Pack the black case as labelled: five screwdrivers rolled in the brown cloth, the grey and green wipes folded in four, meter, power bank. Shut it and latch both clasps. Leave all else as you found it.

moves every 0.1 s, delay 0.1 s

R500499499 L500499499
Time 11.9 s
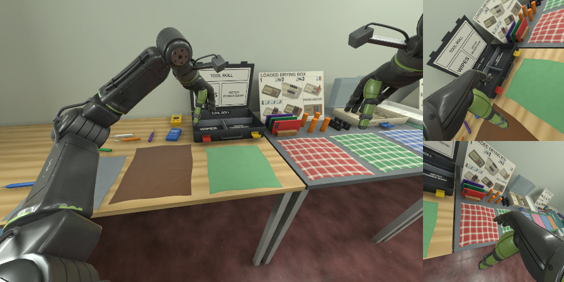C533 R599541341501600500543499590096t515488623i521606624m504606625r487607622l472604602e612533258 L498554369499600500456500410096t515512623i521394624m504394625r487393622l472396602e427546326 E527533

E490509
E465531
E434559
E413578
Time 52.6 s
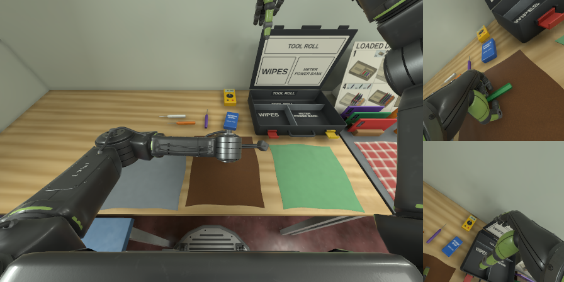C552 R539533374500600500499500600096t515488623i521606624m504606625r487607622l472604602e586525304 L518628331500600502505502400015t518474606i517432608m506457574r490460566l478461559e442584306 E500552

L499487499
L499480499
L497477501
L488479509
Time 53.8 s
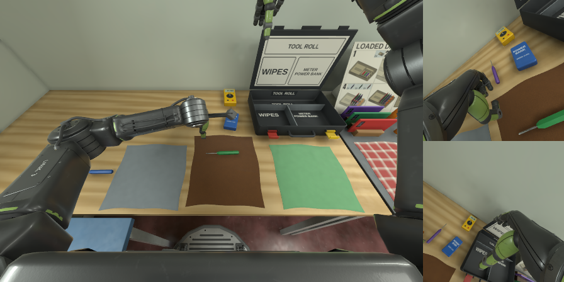C552 R539534373500600500499500600096t515488623i521606624m504606625r487607622l472604602e587526304 L494615351500600502504502400015t518474606i517433608m506457574r490460566l478461559e421574304 E500552

L467497529
L469499527e485494494
L472503524e487496494
L479511517e492502495
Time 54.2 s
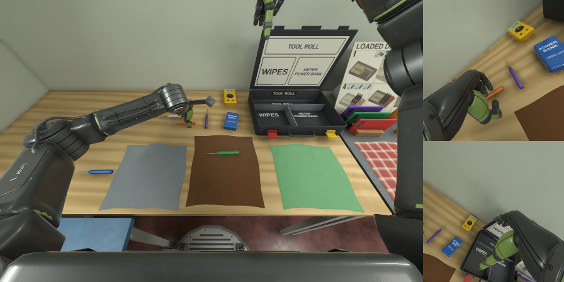C552 R539534373500600500499500600096t515488623i521606624m504606625r487607622l472604602e587526304 L480615364500600501503501400015t518474606i517433608m506457574r490460566l478461559e413572301 E500552

L487517511e497507496
L493516506e499507497
L496512503
L498506501
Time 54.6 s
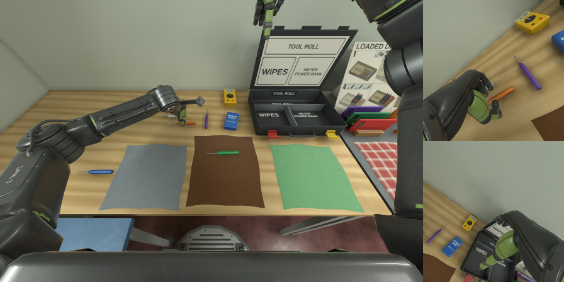C552 R539534373501600500499500600096t515488623i521606624m504606625r487607622l472604602e587526304 L473621370500600501503501400015t518474606i517433608m506457574r490460566l478461559e411573299 E500552

hold
hold
hold
L501499499
L502499499
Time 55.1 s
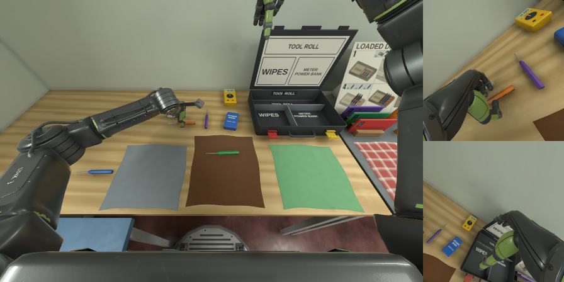C552 R539534373501600500499500600096t515488623i521606624m504606625r487607622l472604602e587526304 L472623370500600502503502400015t518474606i517433608m506457574r490460566l478461559e411574299 E500552

L502499499
hold
hold
hold
L500507499
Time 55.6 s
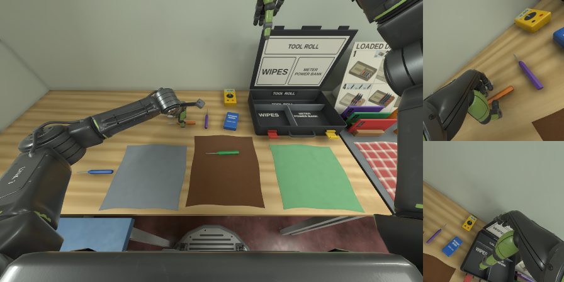C552 R539534373501600500499500600096t515488623i521606624m504606625r487607622l472604602e587526304 L473623370500600502503502400015t518474606i517433608m506457574r490460566l478461559e411574299 E500552

L500514499
L501514499
L500509499
L500505499
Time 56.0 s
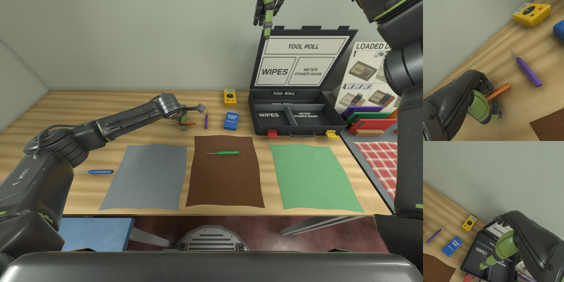C552 R539534373501600500499500600096t515488623i521606624m504606625r487607622l472604602e587526304 L473628370500600502503502400015t518474606i517433608m506457574r490460566l478461559e412577299 E500552

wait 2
Lt499500501
Lt500495501i501504501
hold
Li500505500
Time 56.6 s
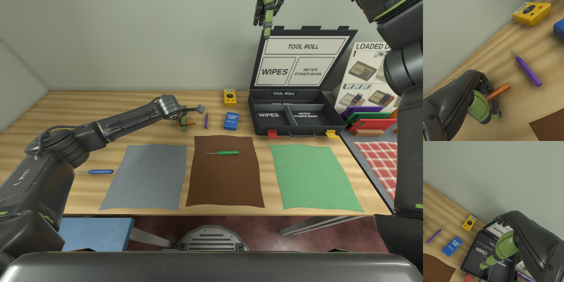C552 R539534374501600500499500600096t515488623i521606624m504606625r487607622l472604602e587526305 L473629371500600502503502400014t517474606i517433608m506457574r490460566l478461559e412577299 E500552

Lt500497500i500505500
Li500505500
Lt500498500i500505500
Lt500497500i500505500
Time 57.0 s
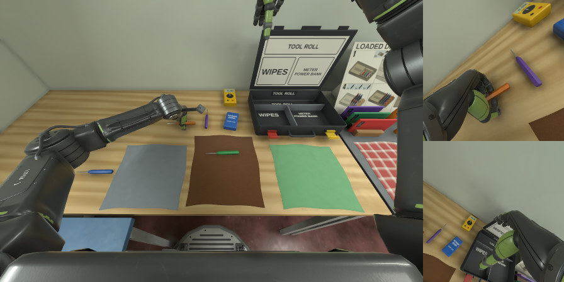C552 R539534374500600500499500600096t515488623i521606624m504606625r487607622l472604602e587526305 L473629371500600502503502400006t517469606i518440608m506457574r490460566l478461559e412577299 E500552

Lt500500499i500501499
Lt501498498i501502498m500500497r500500497l501500498
hold
Lt501497499i501504499m500500497r500500497l501500497
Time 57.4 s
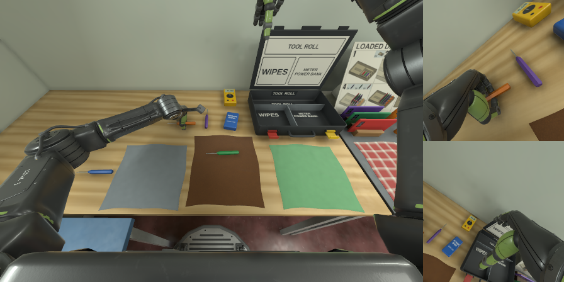C552 R539534374501600500499500600096t515488623i521606624m504606625r487607622l472604602e587526304 L473629371500600502503502400004t518468605i519441607m506457572r490460565l479461558e412577299 E500552

Lt500498500m500500497r500500497
Lm500500497r500500497l500500498
Lm500500497r500500497l500500498
hold
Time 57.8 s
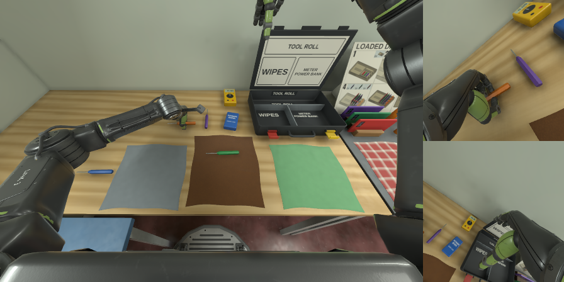C552 R539534373501600500499500600096t515488623i521606624m504606625r487607622l472604602e587526305 L473629371500600502503502400003t518467606i519441607m506457569r490460561l479461556e412577299 E500552

Li500504499m500500497r500499497l500499498
hold
hold
Lm500499499r499499499l500499499
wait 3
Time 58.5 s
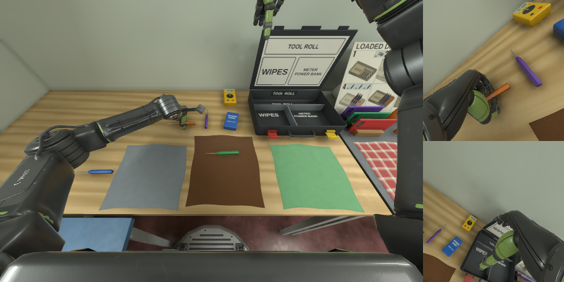C552 R539534374500600500499500600096t515488623i521606624m504606625r487607622l472604602e587526305 L473629371500600502503502400003t518467606i518441607m506456565r490458558l478459553e412577299 E500552

L500497498
L500493498
L500490499
L500489499
L500489499
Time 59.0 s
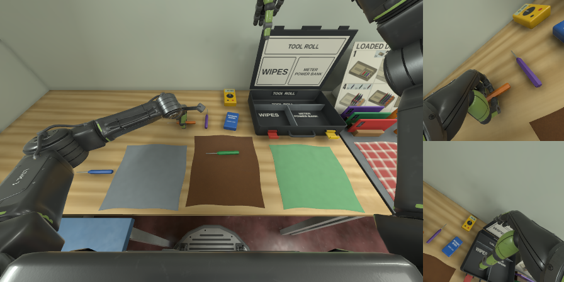C552 R539534373501600500499500600096t515488623i521606624m504606625r487607622l472604602e587526304 L473627370500600502503502400004t518467606i518441608m506456565r490458558l478459553e412576299 E500552

L500489499
L500490499
L500490499
L500489499
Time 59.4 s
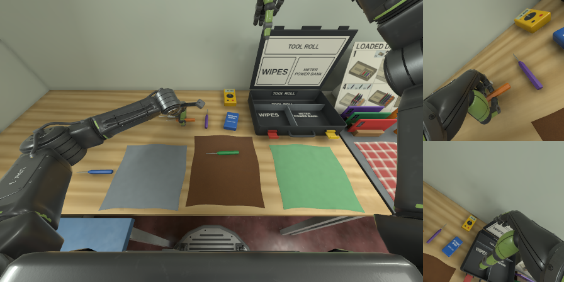C552 R539534373501600500499500600096t515488623i521606624m504606625r487607622l472604602e587526304 L473623370500600502503502400004t518467606i518441608m506456565r490458558l478459553e412575299 E500552

L500490499
L500494499
hold
hold
